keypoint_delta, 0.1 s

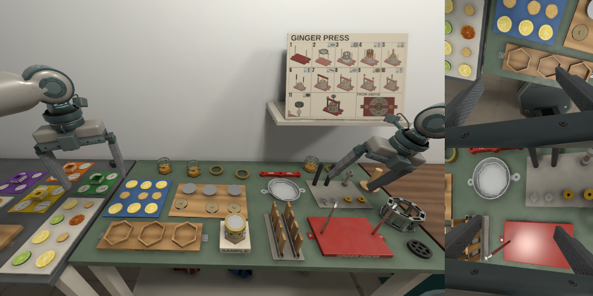R 421 405 437, -23 94 26, 95 27 -13, 128. L -360 349 386, 0 100 0, 94 0 34, 128. Base. Head -20 32. Camera 607, 0 54 84, 100 0 0

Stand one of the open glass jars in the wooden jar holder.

R488520510493494495492501505 L500500500
